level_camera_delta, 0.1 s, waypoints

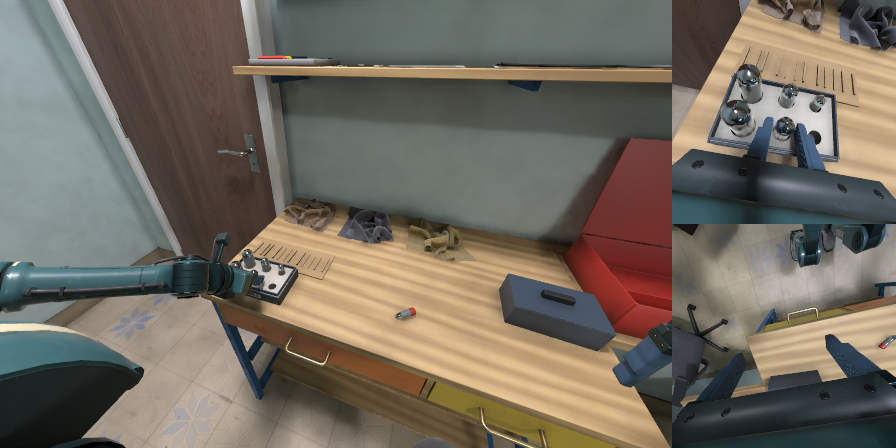R 411 314 115, 0 100 0, -94 0 34, 110. L -221 478 446, 24 70 67, 94 0 -34, 30. Base. Head 20 34. Camera 1311, 0 57 83, 100 0 0

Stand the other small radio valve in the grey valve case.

R500500500 L497490491500499500500 B500500500 E499500
